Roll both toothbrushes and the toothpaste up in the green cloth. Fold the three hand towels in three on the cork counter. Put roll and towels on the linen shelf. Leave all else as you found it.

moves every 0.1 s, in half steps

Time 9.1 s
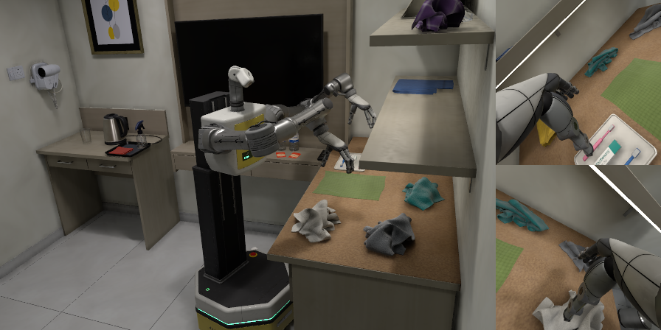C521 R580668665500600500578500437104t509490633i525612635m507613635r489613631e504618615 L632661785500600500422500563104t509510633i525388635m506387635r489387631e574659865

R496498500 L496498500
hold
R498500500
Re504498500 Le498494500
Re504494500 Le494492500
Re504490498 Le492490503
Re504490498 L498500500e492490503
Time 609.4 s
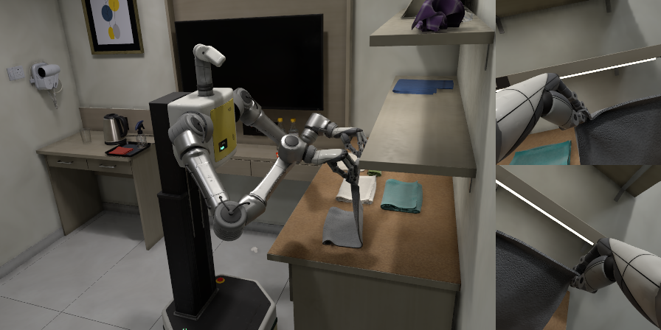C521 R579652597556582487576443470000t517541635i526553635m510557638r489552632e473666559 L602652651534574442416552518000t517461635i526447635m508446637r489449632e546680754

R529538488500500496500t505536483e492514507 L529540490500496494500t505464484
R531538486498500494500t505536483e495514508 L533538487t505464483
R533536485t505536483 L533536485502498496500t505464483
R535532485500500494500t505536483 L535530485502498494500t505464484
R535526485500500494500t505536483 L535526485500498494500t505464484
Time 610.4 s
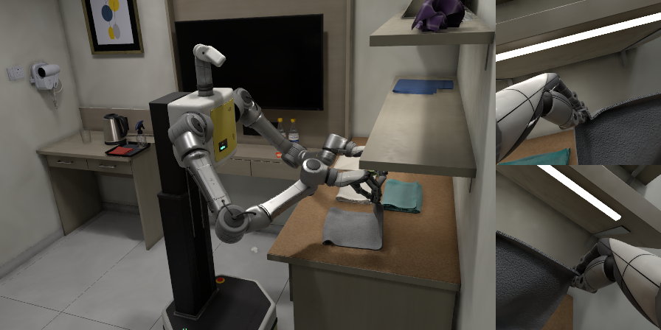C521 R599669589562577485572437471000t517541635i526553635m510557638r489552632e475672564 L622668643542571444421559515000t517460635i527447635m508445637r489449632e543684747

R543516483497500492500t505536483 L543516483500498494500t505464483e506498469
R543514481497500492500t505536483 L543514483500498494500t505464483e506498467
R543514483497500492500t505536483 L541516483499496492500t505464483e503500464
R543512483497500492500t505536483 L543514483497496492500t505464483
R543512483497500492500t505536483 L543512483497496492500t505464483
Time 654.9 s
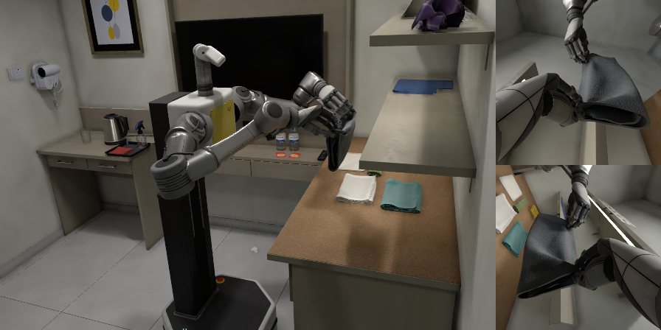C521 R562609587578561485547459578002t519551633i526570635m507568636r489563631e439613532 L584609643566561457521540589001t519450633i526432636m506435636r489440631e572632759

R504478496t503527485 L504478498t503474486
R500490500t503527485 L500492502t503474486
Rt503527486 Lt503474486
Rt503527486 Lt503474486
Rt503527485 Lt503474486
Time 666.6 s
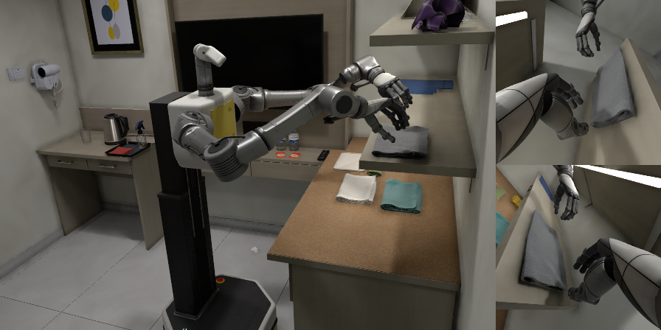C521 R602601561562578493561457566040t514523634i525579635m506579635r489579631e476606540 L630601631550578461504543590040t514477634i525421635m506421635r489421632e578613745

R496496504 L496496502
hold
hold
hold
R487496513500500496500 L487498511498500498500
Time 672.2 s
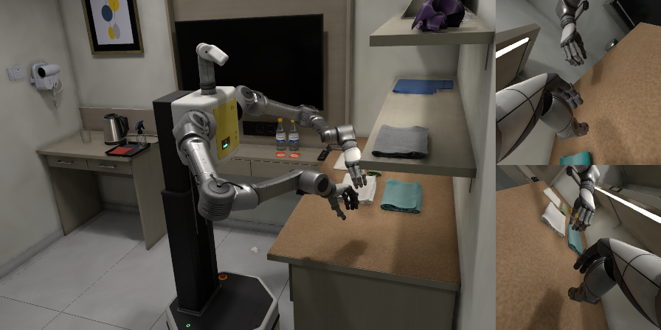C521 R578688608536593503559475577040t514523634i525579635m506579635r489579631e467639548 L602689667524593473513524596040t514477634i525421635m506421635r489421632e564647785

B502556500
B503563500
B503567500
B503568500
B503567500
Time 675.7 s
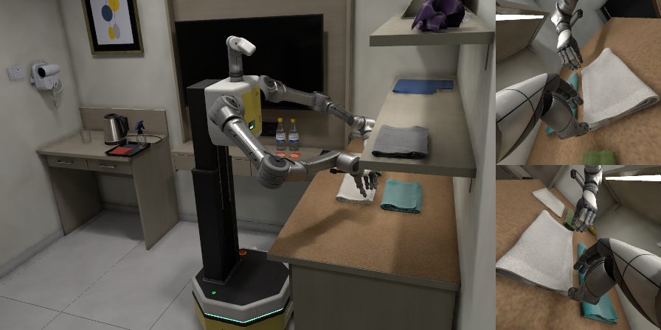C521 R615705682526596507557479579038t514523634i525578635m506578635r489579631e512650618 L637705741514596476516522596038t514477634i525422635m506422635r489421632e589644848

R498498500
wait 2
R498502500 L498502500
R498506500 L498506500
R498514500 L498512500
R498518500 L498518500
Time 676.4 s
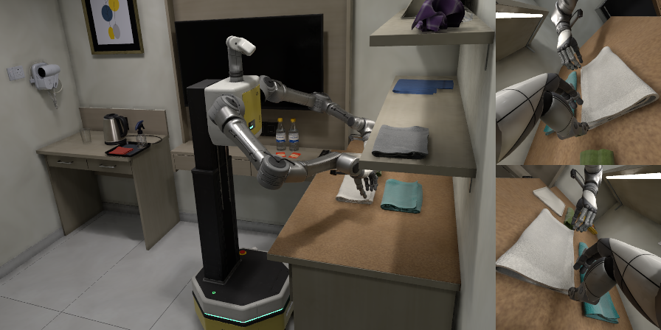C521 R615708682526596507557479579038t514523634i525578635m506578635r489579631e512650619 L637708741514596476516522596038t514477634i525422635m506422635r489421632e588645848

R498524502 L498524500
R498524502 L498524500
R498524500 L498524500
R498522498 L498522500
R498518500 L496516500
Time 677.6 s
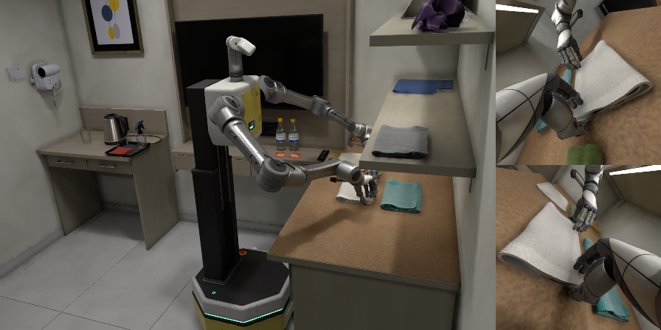C521 R615715682526596507557479579038t514523634i525578635m506578635r489579631e512654621 L637715741514596476516522596039t514477634i525422635m506422635r489421632e587650846

L498502500
R498502502 Lm501500501
Ri500501501 L498502498i500499500
hold
R498502500
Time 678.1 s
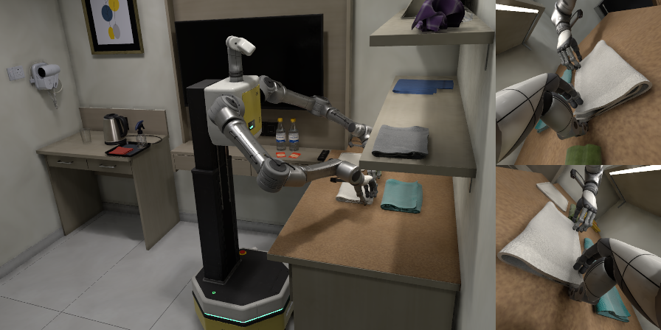C521 R616716682526596507557479579038t514523634i525578636m506578635r489579631e512655621 L637716741514596476516522596039t514477634i525422635m507421636r489421632e587650846

R500502500 L500502500
Lm499501500
Lm499502500
Rt500500501
hold
Ri500502500 Li501500501
Rt500502500i500498500m500499501r500498500 Lt500499500m500503499r500502500
Rt501505500i500494500m500496501r500495500 Lt501496500i500504500m500506499r500506500
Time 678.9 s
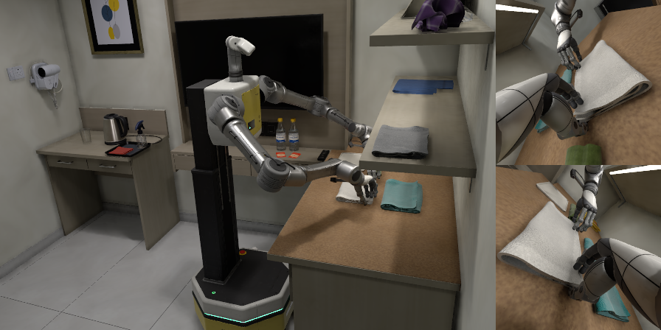C521 R616715682526596507557479579038t514524635i525578636m506578635r489579631e512654621 L637716741514596476516522596038t514476634i525422636m507422635r489422632e587650845

Rt501506500m500495500r500495500 Li500507500
Rt501506500i500493500m500494500r500495500 Lt501496500m500504500r500506500
Rt501506499i500492499m500494499r500495500 Li500506500m500504501r500506500
Rt501505499i500492499m500494499r500495500 Lt500497500i499508499r500506500
Rt501505500i500492499m500493499r500495500 L498502500t501497500i499509499m500505500r500506500
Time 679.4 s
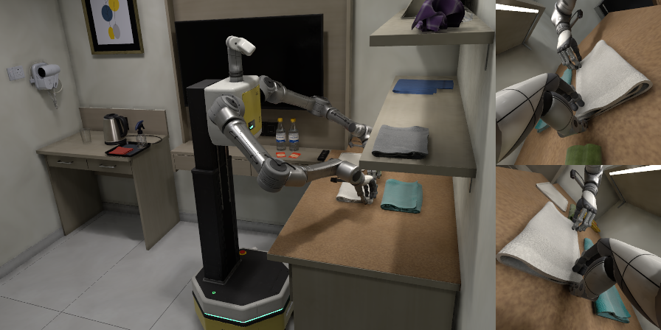C521 R616716683526596508557478579024t515531634i525571636m507572636r489570631e512655621 L637716741514596475516522596027t515471634i525429636m507429636r489432632e587650845

R496504498i500492499r500495500 Lt501496500i499508499m500506500r500506500
Rt501504500i499497499m500495500r500495500 Lt501496500i500503499m500506500r500506500
Rt501506500i499498499m500495500r500495500 Lt501496500m500506499r500506500
Rt501507500m500495500r500495500 L498504502t501496500m500507499r500506500
R498504498t501507499m500494499r500495500 Lt501496500m500507499r500506499
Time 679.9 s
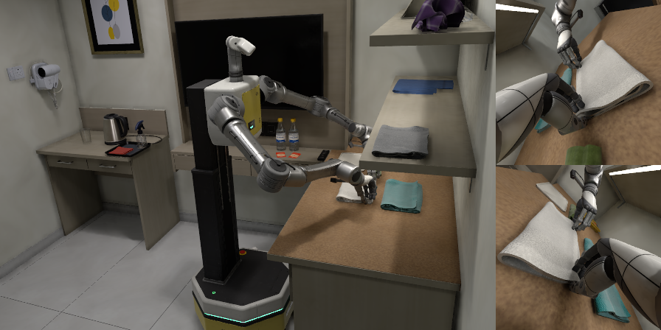C521 R616716682526596508557478579018t516534635i525570636m507566636r489562631e512655621 L637716741514596475516522596017t516466634i525431636m507434636r489441632e587650845

Rt502509499m500493499r500495500 Lt501496500m499507499r500506499
Rm500498499r500495500 L500504502t501496500m499502498r500505500
R498504498t501507498i500495499m500497498r500501500 Lt501495500
Rt501511497i499491498m499494498r500501500 Lt501495500i500502500
Rt501513496i499490498m499493498 Lt501494500
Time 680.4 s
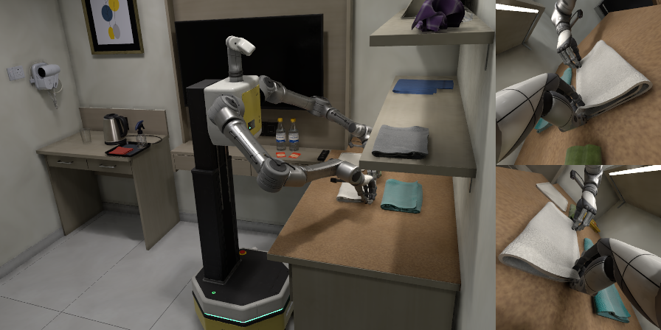C521 R616716682527596508557478579013t516538635i525570636m507565636r489558631e512655621 L637716741514596475516522596014t516462635i525431636m507434636r489448632e587650845

Rt501513496 Lt501494500m500501500
Rt501512496 Lt501493500
Rt501512496i499491497 Lt501492499
Rt501511496 L498502500t502491499
Rt501511497 Lt501492498i499507499m500503499r500492500
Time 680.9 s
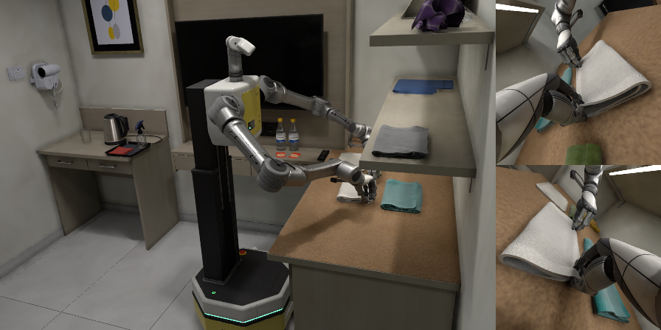C521 R616716682526596508557478579009t517540634i526569636m506561635r489558631e512655621 L637716741514596475516522596009t517457636i526430637m507434636r489448632e587650845

Rt501511497 Lt501489496i499509497m500504498
Rt501511497 Lt502486495i498511497m500506498r500495500
Rt501511497 Lt501487495
Rt501511497 L498504500t501488496
Rt501511497 Lt501488496
Rt501511497 Lt501488496
Rt501511497 L498502502t501488496
Rt501511497 Lt501488496
Rt501511496r500499500 Lt501488496
Rt501511496 L498504500t501488496
Rt501511496 Lt501488496
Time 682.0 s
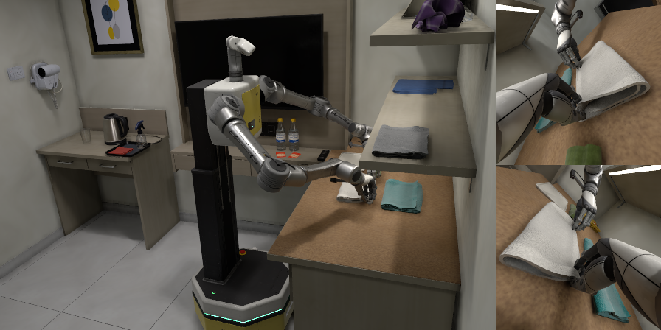C521 R616716682526596508557478579008t517540634i526569636m506561635r489557631e512655621 L637716741514596475516522596005t518454635i525431636m507435636r489441631e587650845

Rt501511497 Lt501488496
Rt501511497 Lt501488496
Rt501511497 Lt501488496
Rt501511497 Lt501488496
Rt501511497 Lt501488496
Rt501511496 Lt501488496
Rt501511496 Lt501488496
Rt501511496 Lt501488496
Rt501511497 Lt501488496
Rt501511497 Lt501488496
Rt501511497 Lt501488496
Rt501511497 Lt501488496
Rt501511497 Lt501488496
Rt501511497 Lt501488496
Rt501511496 Lt501488496
Rt501511496 Lt501488496
Rt501511496 Lt501488496
Rt501511497m500496499 Lt501488496
Rt501511497 L498498500500500500500t501488496
Rt501511497 Lt501488496
R496504498t501511496 Lt501488496
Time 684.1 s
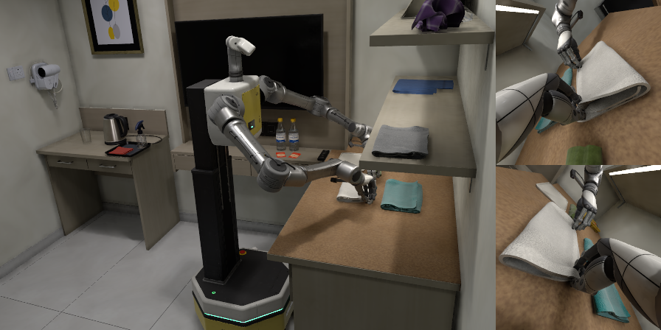C521 R616715682526596508557478579008t517540635i526569636m506561636r489557631e512655621 L637715741514596475516523596003t518453635i525433636m507435636r489441631e587650845

Rt501511496 Lt501489496
Rt501511496 L498498500500500500500t501489496
Rt501511497 Lt501489496
Rt501511497 Lt501490496
Rt501511497 Lt501490496
Rt501511497 Lt501490496
Rt501511497 L498502500502500500500t500493497i500506498m500502499r500498500
Rt501511496 L500506500t498507500i500498500m500495500r500491500
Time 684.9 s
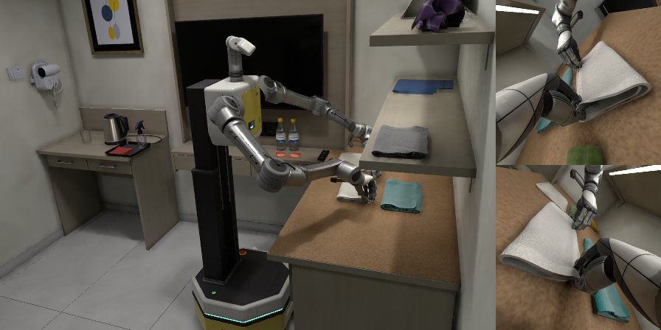C521 R616715682526596508557478579008t517540635i526569636m506561636r489557631e512655621 L637715741514596475516523596004t518454634i525433636m507435635r489440631e587650845

Rt501511496 L500506500504498500500t497520500i500490500m500488500r500484500
R498504500t501511496 Lt496522500i500489500m500487500r500488500
Rt501511497 L498500500t497519499i500489499m500488500r500490500
Rt501511497 L498498500t499509500i500491500m499491501r500493500
Rt501511497 L498496500t499505500i500493500m499495500
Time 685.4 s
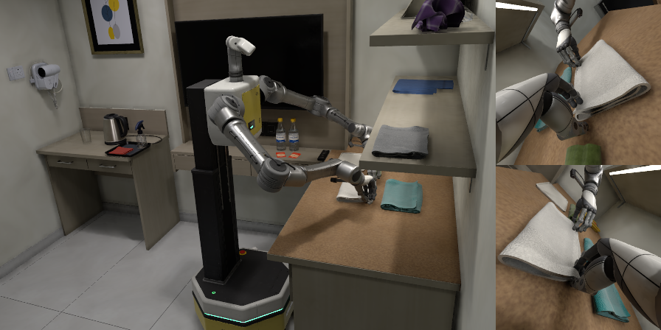C521 R616716682526596507557478579007t517540635i526568636m506560635r489557631e512655621 L637716741514596477515521597041t514477634i525420635m506418635r489422632e587650845

Rt501511496 Lt499504500r500498500
Rt501511496 L498496502t500502500m500502500
Rt501511496 L498494502t500499500i500500501m500503500
Rt501511497 L498492502i500502500
Rt501511497 L498494502t500498500i500504500m500502500
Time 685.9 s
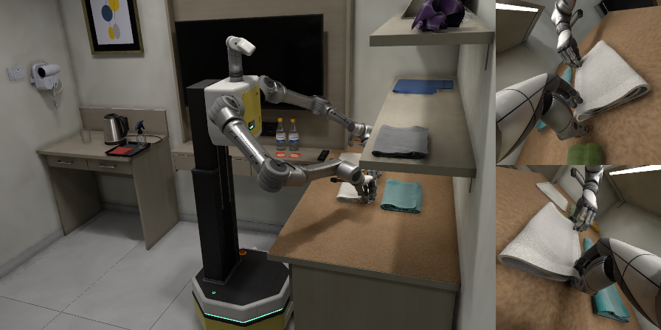C521 R616716682526596507557478579007t517540634i526568636m506560635r489557631e512655621 L637715741514596477515521597043t514478634i525418636m506420635r489421632e587649846

Rt501511497 L498494504
Rt501511496 L496494504
Rt501511496 L494492502
Rt501511497 L494492502498502502500
Rt501511497 L494492502
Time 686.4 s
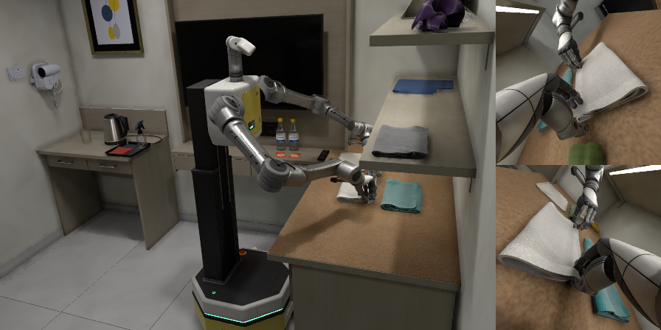C521 R616716682526596507557478579007t517540635i526568636m506559635r489557631e512655621 L637713742513596476516522596040t514477634i525421635m506421635r489421632e587649847

Rt501511497 L494494500498500500500
Rt501511496
Rt501511496
Rt501511496
Rt501511497
Rt501511497
Rt501511497 L498500500
Rt501511496 L498502498498500500500
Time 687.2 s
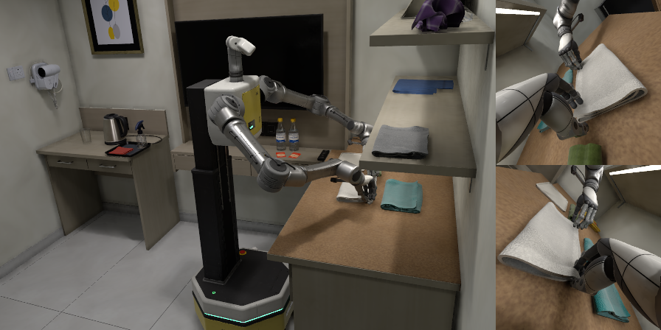C521 R616716682526596507557478579007t517540635i526568636m506559635r489557631e512655621 L636713742513596476515522596040t514477634i525421635m506421635r488421632e587648848

Rt501511496 L500506496496500500500
Rt501511497 L500508494496502500500
Rt501511497 L498508494496502500500
Rt501511497 L498506496
Rt501511496 L498502498498500500500
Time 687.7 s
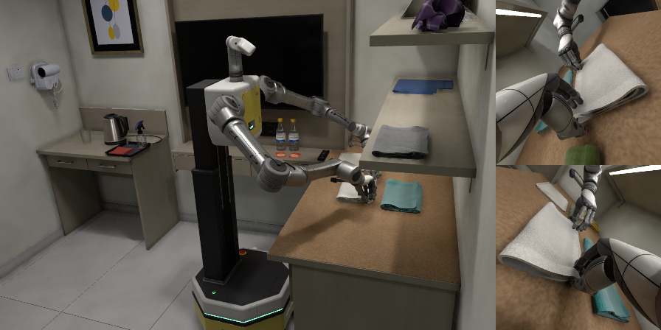C521 R616716682526596507557478579007t517540635i526568636m506559635r489557631e512655621 L636715741513595472516525595040t514477634i525421635m506421635r489421632e586651847

Rt501511496 L500500498
Rt501511497
Rt501511497
Rt501511497
Rt501511496 Lm501500500
Rt501511496
Rt501511496 L498500500
Rt501511497 L498502500
Rt501511497 L498502498
Rt501511497 L498502498
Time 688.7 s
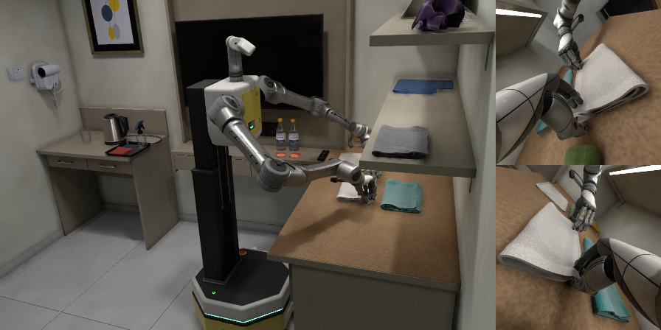C521 R616715682526596507557478579007t517540635i526568636m506559635r489557631e512655621 L636715741513595472516526595040t514477634i525421635m507421635r489421632e586651846

Rt501511497 L498504498m499500500
Rt501511496
Rt501511496
Rt501511496 Lt500500501
Rt501511497
Rt501511497
Rt501511497
Rt501511497 Lm501500500
Rt501511496 Lt500499500r500501500
Rt501511496 Lt501495500i500504500m500503500r500504500
Rt501511496 Lt501494500i500505500m500505500r500505500
Rt501511497 Li500505500r500505500
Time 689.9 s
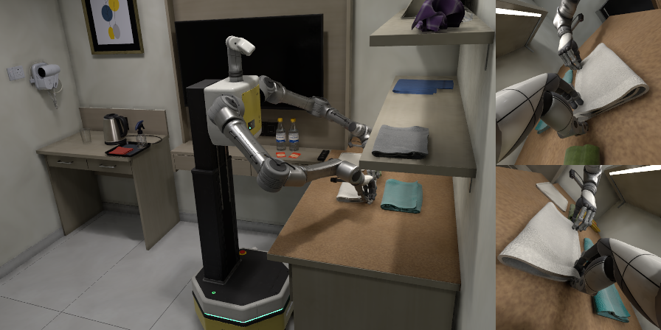C521 R616716682526596507557478579007t517540634i526568636m506559635r489557631e512655621 L636715741513595473516525595035t514475635i525424635m507424635r489424632e586651846

Rt501511497 Lt501494500i500505500m500505500r500505500
Rt501511497 Lt501494500i500505500m500505500r500505500
Rt501511496 Lt501494500i500505500m500504501r500506500
Rt501511496 Lt501494500i500506500m500504501r500506500
Rt501511496 Lt501494499i500506499m500505500r500506500
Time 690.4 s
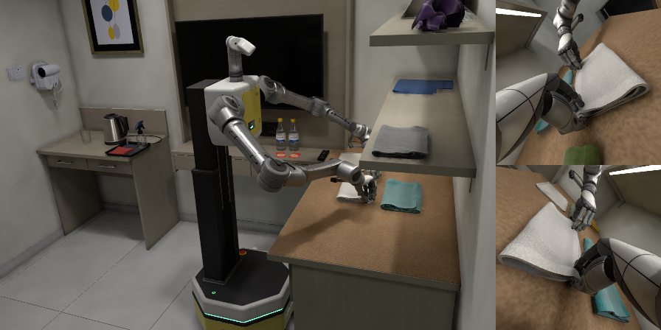C521 R616716682526596507557478579007t517540634i526568636m506559635r489557631e512655621 L636716741513595472516526595021t516467635i525430636m507432636r489433632e586651846

Rt501511497 Lt501494500i500507500m500506500r500506500
Rt501511497 L498502500t501495500i500507500m500506500r500506500
Rt501511497 Lt501495500i499508499m500506499r500506500
Rt501511497 L498504500t501494500i499505499m500507499r500506500
Rt501511497 L498506502t501493499m500507499r500506500
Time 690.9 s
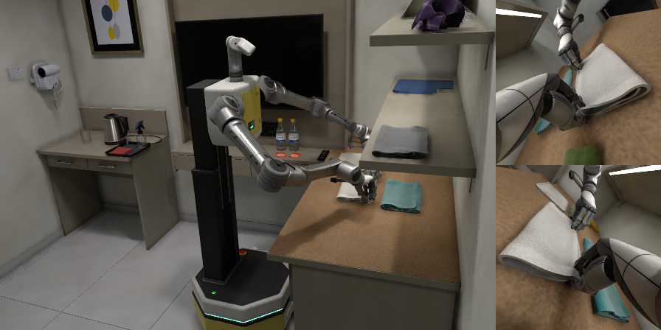C521 R616715682526596507557478579007t517540635i526568636m506559635r489557631e512655621 L636716740513595472516526595011t516462635i525433637m507437636r489442632e586652846

Rt501511496 Lt501492499m499507499r500506500
Rt501511496 Lt501491499m499503498
Rt501511496 Lt501495499i499506498m499504498r500500499
Rt501511497 Lt501491497i499510497m500506498r500499499
Rt501511497 L498506500t502487495i499513496m500507497
